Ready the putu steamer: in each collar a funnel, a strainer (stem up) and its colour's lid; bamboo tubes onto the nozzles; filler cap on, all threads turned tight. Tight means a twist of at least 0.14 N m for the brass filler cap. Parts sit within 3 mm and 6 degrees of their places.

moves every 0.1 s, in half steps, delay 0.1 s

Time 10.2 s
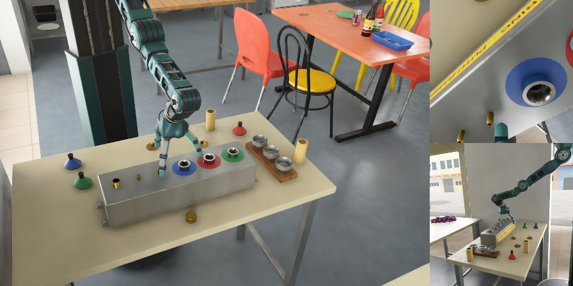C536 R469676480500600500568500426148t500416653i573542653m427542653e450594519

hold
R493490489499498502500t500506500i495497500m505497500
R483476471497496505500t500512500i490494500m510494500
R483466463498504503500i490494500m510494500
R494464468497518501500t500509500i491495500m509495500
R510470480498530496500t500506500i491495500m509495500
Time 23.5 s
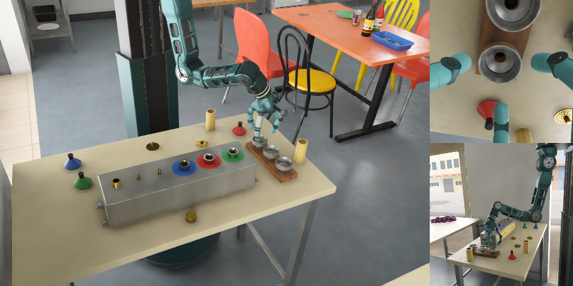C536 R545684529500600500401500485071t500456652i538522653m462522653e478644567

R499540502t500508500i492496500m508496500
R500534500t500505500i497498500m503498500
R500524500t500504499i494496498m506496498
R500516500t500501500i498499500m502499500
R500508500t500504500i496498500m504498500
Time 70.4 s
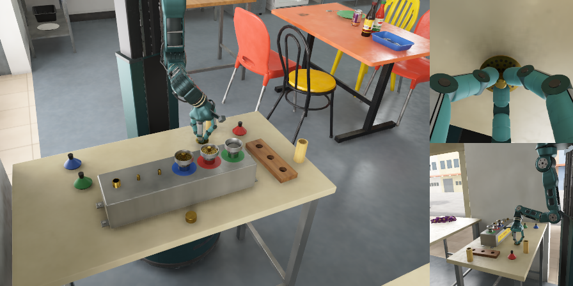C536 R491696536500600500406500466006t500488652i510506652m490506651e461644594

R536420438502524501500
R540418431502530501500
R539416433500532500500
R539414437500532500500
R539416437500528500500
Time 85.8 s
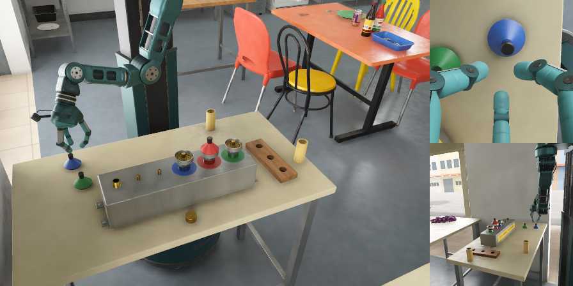C536 R382683501500600500531500595032t500475652i521512653m479512652e438639557

R482502503
hold
R500498500499500502500
hold
R503502499
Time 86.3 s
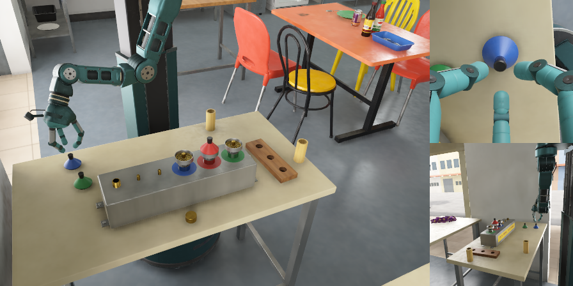C536 R377684501500600500536500593032t500475652i521512653m479512652e436638557

R502514497
R504526498
R504534498
R503538499t500503500i497499500m502499500
R503536499t500508500i493496500m507496500
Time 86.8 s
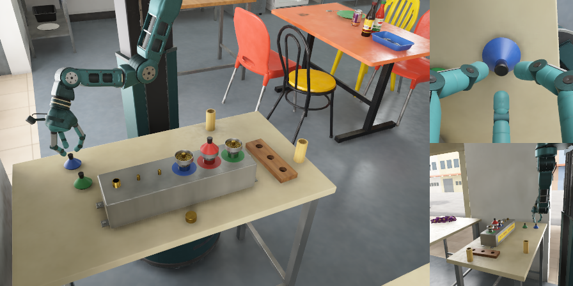C536 R378688501500600500536500593032t500475652i521512653m479512652e437638557

R502530501t500512500i489494500m510494500
R500522500t500505500i497498500m503498500
R500516500t500505498i494496497m506497497
R500510500t500507496i490494494m510494494
R500504500t500511495i486492492m514492492
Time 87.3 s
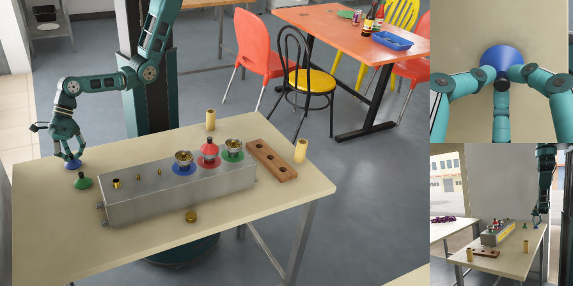C536 R378695501500600500536500593015t500485652i514508652m486508652e437638557

Rt500509496m513493494
hold
hold
R506490499
R514480497500498500500
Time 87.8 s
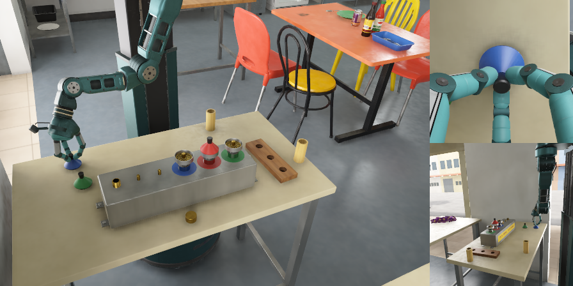C536 R378696501500600500536500593011t500487651i512507651m488507651e437638557

R530474490500496500500
R547476485500494500500
R565472479500492500500
R579468476500488500500
R589460470500486500500
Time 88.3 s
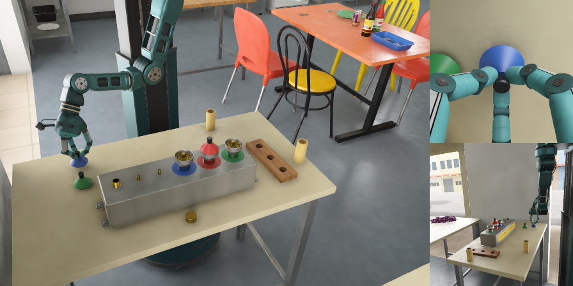C536 R387690498500600500533500595011t500486651i512507651m488507652e442640558

R596456470500486500500
R598450471501484498500
R595446472501482498500
R592442472501480498500
R590438476500480500500
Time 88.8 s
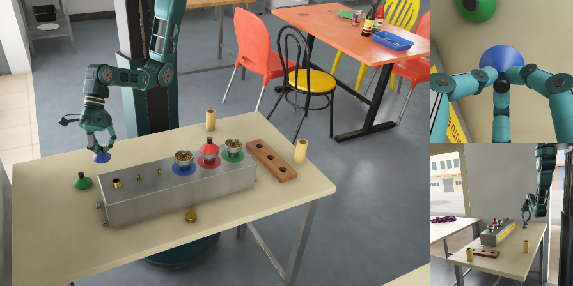C536 R411678491499600500519500598011t500486651i512507651m488507652e451642559

R587434476498478499500
R589434478499474497500
R589436478501472498500
R592440477501468498500
R596448475501466498500
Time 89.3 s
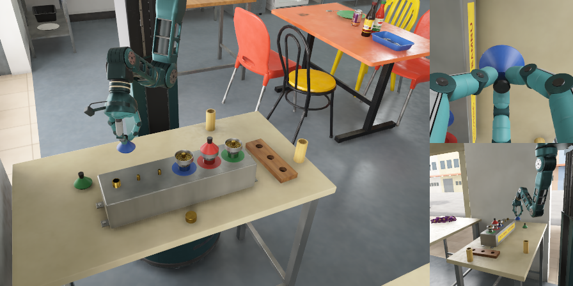C536 R434662485499600500498500600011t500486651i512507651m488507652e455641553

R600458472501464498500
R602472472501464498500
R600484472501464498500
R594496473501468498500
R583504476498474499500
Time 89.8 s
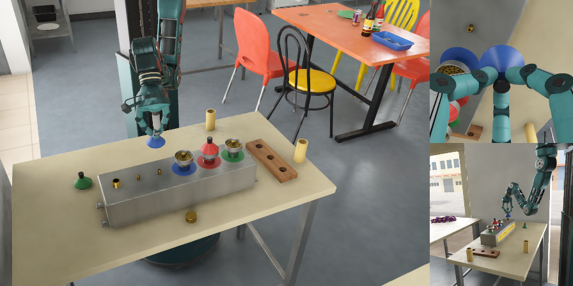C536 R459653478500600500468499595011t500486651i512507651m488507652e460638543

R569508479498480499500
R555508483498484499500
R542508486501488498500
R530508490501490498500
R518504494
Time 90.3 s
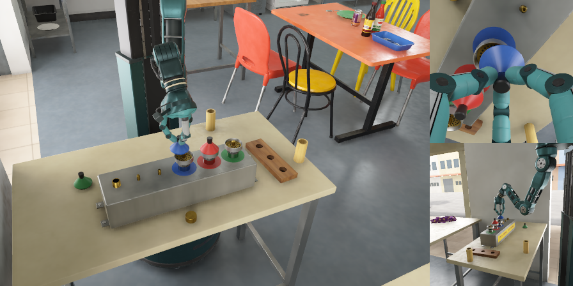C536 R476654473500600500451499587011t500486651i512507651m488507652e466637540

R506502499498498499500
R500500500
hold
R500500500i489493494m513493493
R500508500
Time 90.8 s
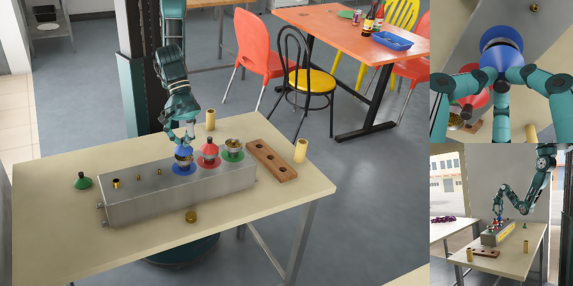C536 R478655472500600500449500586011t500486651i512507651m488507652e467637540

R500516500
R500522500t500507497i491494495m511494494
R501522503t500505498i493495497m509495496
R501518503m509495495
R500512500
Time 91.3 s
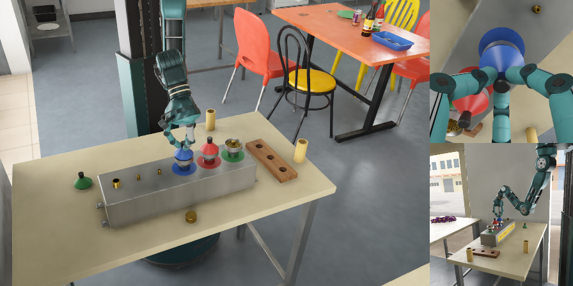C536 R478659472500600500449500586012t500486652i512507652m488507652e467638542

R501506498i492495496
hold
R500504500t500507496i490494494m510494494
Rt500508496i489493494m512493493
Rt500507497i491494495m509495495
Rt500502500i497498499m503498499
R500502500t500499500i501500500m499500500
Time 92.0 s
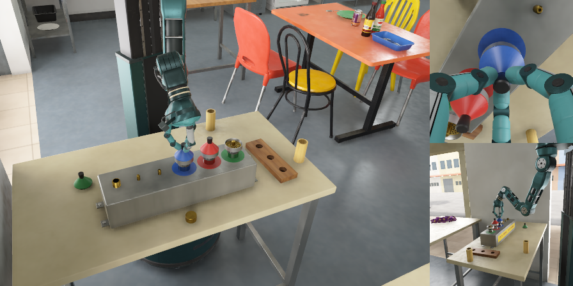C536 R478660472500600500449500586012t500486652i512507652m488507651e467638543

Rt500498500i501501500m499501500
R500502500t500498500i502501500m498501500
Rt500497500i502501500m498501500
R500496500t500496500i503502500m497502500
R500482500i503502500
R499468502t500497500i503502500
